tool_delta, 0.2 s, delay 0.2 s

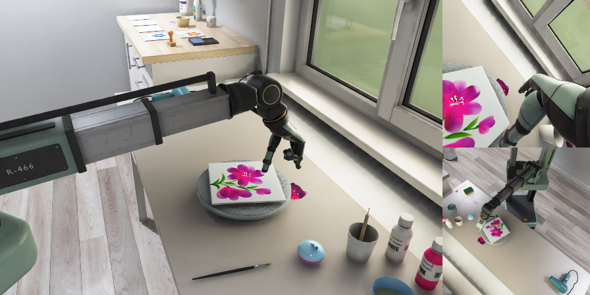R 168 549 845, -10 96 -26, 85 22 48, 72, tips 15 -12 123, 15 106 124, 6 44 74, -10 40 66. Camera 677, 0 50 87, 100 0 0

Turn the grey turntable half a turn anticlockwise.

R544505550504520498501t501500500i500500500m500500500r500500500
